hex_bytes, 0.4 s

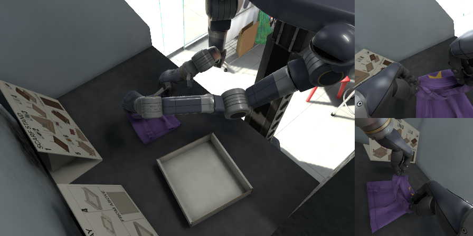R -82 855 725, -17 98 -8, -95 -15 26, 0, tips 15 39 125, 21 51 126, 4 51 126, -13 47 122, -28 49 109. L -191 849 662, -2 96 27, 75 19 -63, 0, tips 15 -39 124, 22 -52 126, 6 -49 125, -13 -47 121, -28 -49 110. Base. Camera 1738, -3 82 58, 100 4 0

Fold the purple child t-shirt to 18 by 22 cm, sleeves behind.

81B7FC88F7937887E1FFF8008008008008008008008008008008008008008008007AF82687989883E810FFF800800800800800800800800800800800800800800800801805801
